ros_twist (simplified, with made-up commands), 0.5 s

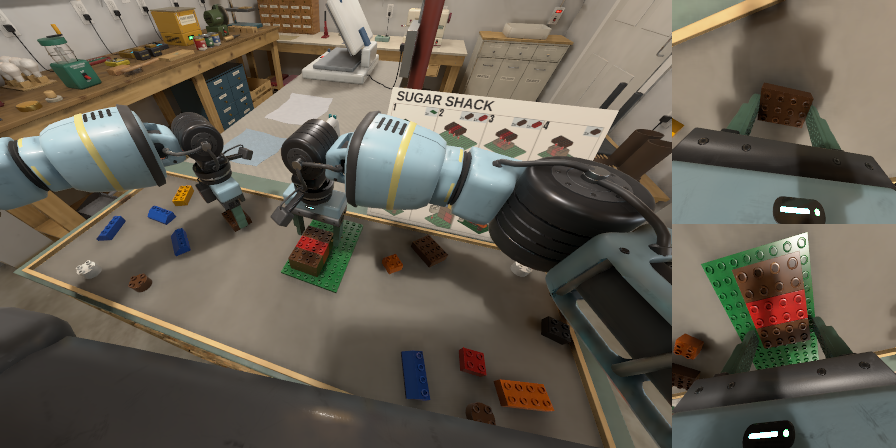R 487 105 50, 1 1 -100, 20 98 1, 77. L 530 332 27, 0 0 -100, -61 -80 0, 63. Base. Head 10 49. Camera 185 13 442, 65 11 -75, 17 -99 0

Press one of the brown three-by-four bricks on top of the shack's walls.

right_twist: {linear: {x: 0.002, y: -0.017, z: 0.057}, angular: {x: 0.00, y: 0.00, z: -0.04}}
right_gripper: {position: 0.084}
left_twist: {linear: {x: -0.003, y: -0.013, z: 0.041}, angular: {x: 0.00, y: 0.00, z: 0.02}}
left_gripper: {position: 0.053}
cmd_vel: {linear: {x: 0.000, y: 0.000}, angular: {z: 0.000}}
head: {pan: 0.00, tilt: 0.00}
